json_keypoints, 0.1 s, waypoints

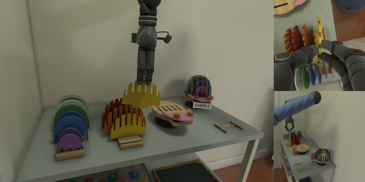R 629 -25 1069, 0 1 -100, -68 73 1, 0, tips 0 -11 176, 15 11 178, -15 11 177. Camera 266 432 1216, 62 -72 -32, -75 -66 5
{"arm": {"points": [628.5, -26.3, 1188.8, 635.6, -32.3, 1068.7, 621.9, -17.7, 1068.9], "thumb": [0.0, -11.1, 175.9], "index": [15.2, 11.2, 177.6], "middle": [-15.2, 11.3, 177.5]}}

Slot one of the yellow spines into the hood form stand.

{"arm": {"points": [622.2, -104.6, 1208.7, 627.2, -118.9, 1089.2, 620.2, -100.1, 1088.4], "thumb": [0.0, 10.5, 164.6], "index": [15.2, -6.2, 170.1], "middle": [-15.2, -4.4, 170.4]}}
